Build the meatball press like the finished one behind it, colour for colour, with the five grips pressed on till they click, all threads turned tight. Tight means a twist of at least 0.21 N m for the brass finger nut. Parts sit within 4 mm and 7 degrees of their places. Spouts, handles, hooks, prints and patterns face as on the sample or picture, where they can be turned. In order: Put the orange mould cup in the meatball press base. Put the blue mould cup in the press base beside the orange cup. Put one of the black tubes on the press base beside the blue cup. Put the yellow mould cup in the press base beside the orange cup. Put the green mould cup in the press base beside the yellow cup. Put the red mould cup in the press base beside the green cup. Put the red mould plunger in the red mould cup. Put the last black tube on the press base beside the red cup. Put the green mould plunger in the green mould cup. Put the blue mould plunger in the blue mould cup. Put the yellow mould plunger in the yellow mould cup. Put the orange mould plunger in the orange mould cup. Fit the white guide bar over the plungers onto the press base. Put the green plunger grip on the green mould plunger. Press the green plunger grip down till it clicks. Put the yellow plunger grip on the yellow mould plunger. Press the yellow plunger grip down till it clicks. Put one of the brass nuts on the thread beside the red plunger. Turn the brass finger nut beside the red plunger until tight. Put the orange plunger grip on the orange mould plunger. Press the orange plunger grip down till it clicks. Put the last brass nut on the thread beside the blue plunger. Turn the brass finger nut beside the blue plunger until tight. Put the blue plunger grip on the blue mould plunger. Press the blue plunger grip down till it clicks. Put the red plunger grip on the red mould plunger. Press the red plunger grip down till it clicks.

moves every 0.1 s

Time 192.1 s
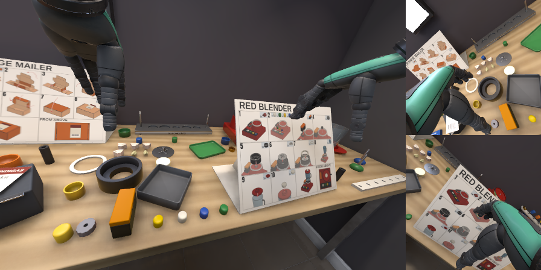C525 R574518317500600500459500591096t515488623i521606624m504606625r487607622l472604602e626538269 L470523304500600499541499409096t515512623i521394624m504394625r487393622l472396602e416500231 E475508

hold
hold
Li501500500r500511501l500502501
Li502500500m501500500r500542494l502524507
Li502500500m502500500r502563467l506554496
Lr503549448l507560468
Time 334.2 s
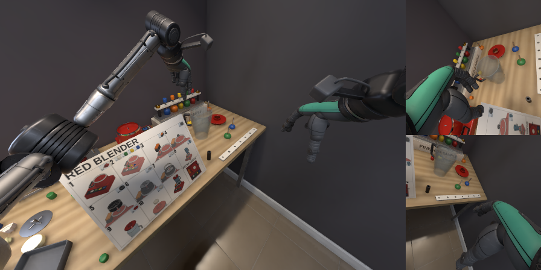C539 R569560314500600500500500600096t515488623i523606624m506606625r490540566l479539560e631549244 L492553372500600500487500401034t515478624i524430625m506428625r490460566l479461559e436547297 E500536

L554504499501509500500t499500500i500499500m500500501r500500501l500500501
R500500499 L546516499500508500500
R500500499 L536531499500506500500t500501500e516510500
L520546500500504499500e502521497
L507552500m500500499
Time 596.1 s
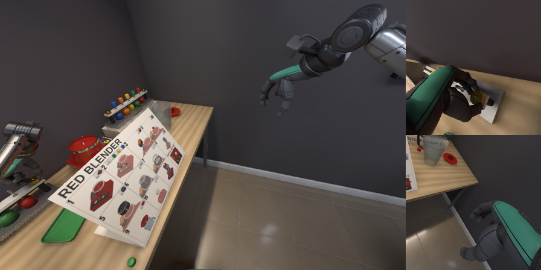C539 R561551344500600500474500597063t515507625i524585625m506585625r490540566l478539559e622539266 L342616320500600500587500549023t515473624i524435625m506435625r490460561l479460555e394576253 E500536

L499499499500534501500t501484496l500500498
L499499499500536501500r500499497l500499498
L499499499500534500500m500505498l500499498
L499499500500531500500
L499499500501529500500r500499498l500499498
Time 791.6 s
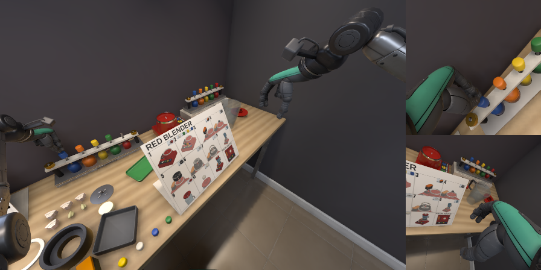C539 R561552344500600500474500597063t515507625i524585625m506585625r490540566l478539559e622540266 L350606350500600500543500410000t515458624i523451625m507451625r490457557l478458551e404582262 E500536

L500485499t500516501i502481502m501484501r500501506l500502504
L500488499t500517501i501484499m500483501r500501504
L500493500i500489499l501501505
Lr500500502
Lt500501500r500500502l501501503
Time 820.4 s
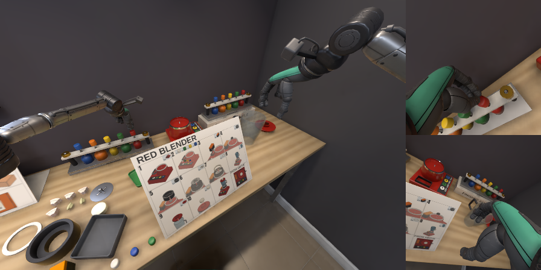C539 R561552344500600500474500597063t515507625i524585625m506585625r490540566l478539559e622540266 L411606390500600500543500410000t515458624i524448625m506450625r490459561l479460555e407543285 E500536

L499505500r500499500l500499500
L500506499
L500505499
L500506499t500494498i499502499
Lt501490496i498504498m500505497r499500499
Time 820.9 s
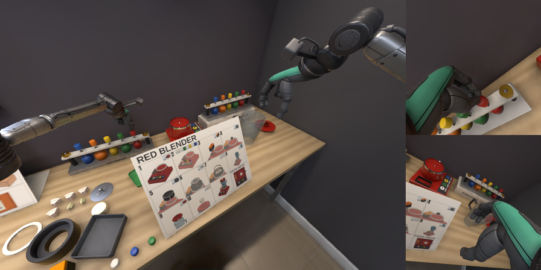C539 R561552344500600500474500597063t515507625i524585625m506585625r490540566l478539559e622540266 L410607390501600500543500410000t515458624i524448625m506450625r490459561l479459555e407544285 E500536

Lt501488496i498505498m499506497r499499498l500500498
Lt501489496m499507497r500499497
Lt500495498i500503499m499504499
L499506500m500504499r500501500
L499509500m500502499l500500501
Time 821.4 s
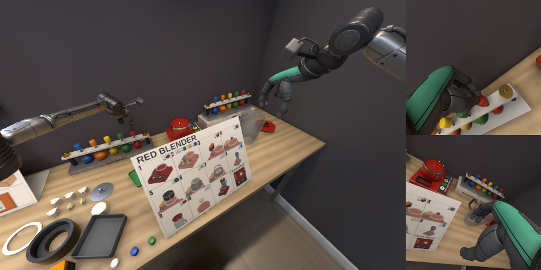C539 R561552344500600500474500597063t515507625i524585625m506585625r490540566l478539559e622540266 L411607390501600500543500410000t515457624i524448625m506451625r490458558l478459553e407544285 E500536

L499512500t501493498i499503499m500502498r500500501
L500515499t501492497m500503498
L499518499t500495499m500504499l501500500
Lt500495499
L499517500t500494498
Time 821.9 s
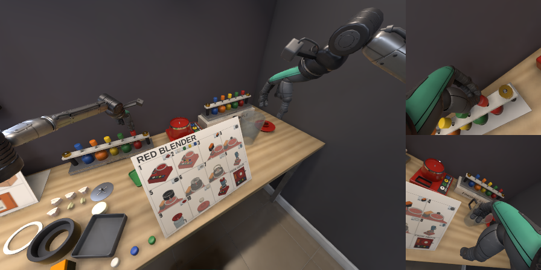C539 R561552344500600500474500597063t515507625i524585625m506585625r490540566l478539559e621540267 L410608391501600501543501410000t516456624i524448625m506451625r490458559l479459554e407545286 E500536

Lt500492497i499504498r500500499
Lt500491497i499505498m499504498l500499499
Lm499505498r500499498
L499515500t500495498i499503499m500504499r500500499
L499510499r500500501l500501501
L499505500
L499499500t500494498m500502499
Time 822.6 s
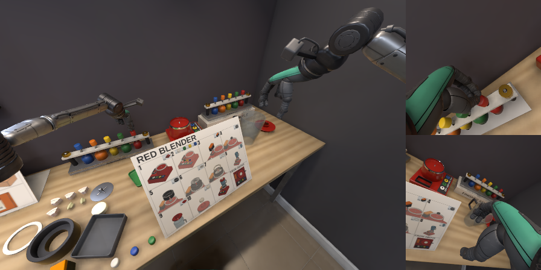C539 R561552344500600500474500597063t515507625i524585625m506585625r490540566l478539559e622540266 L410608390501600500543500410000t516457624i524448625m506452625r490458559l478460553e407544285 E500536

L500493500t500496498i499501499m500500499r500501501l501500501
L500487499t500505500i500494500m500491500r500502503l501501502e497491498
L500484499t499515501i501487501m501484501r500502504l500501504
L500486499t499518501i501485500m500484500r500502504
L500486495t499504500i500497500m500497500r500501503l500500503
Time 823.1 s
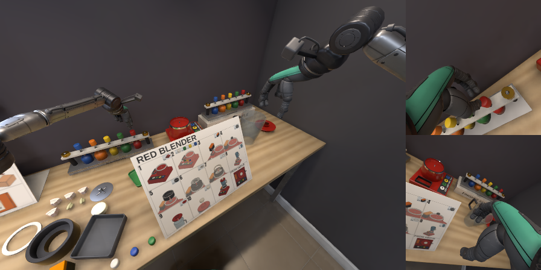C539 R561552344500600500474500597063t515507625i524585625m506585625r490540566l478539559e622540266 L411602390500600500543500410018t515470624i524437625m507437625r490460563l478461557e406541284 E500536

L500484487t500503500i500497500m499497500
L499477476t500506500i500493500m500493500r500499501l500500502
L499469465t500514500i500486500m500486500r500499501
L500464459t500513500i500487500m500487500
L501463457500500500500t500509500
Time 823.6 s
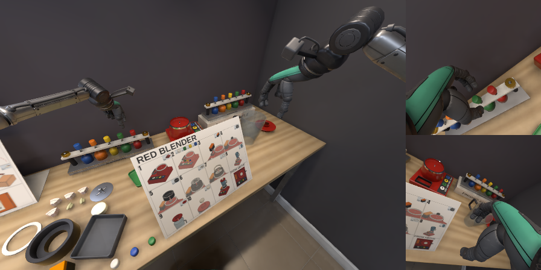C539 R561552344500600500474500597063t515507625i524585625m506585625r490540566l478539559e622540266 L411590377500600500543500410043t515482624i524424625m507424625r490460565l478461560e394536273 E500536

L500467462e479488472
L500475471
L500485482
hold
L500498498
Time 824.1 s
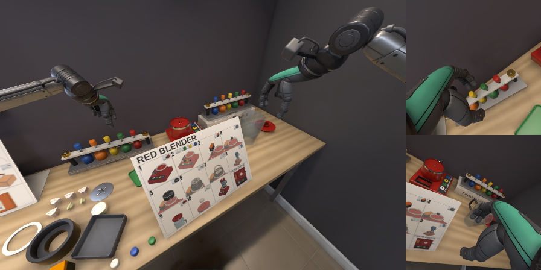C539 R561552344500600500474500597063t515507625i524585625m506585625r490540566l478539559e622540266 L411579365500600501543500410050t515486624i524421625m506421625r490460565l478461560e387533263 E500536

hold
hold
L500500500
hold
hold
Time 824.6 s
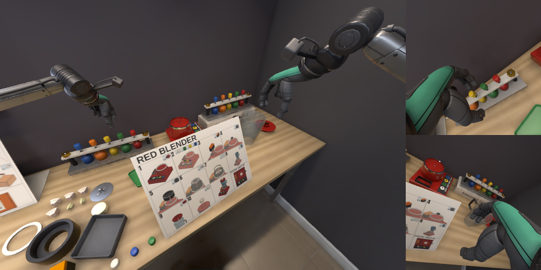C539 R561552344500600500474500597063t515507625i524585625m506585625r490540566l478539559e622540266 L411579365500600500543500410050t515486624i524421625m506421625r490460565l478461560e387533263 E500536

hold
hold
hold
hold
hold
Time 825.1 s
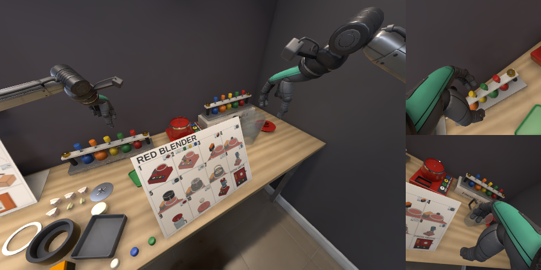C539 R561552344500600500474500597063t515507625i524585625m506585625r490540566l478539559e622540266 L411579365500600500543500410050t515486624i524421625m506421625r490460565l478461560e387533263 E500536

done
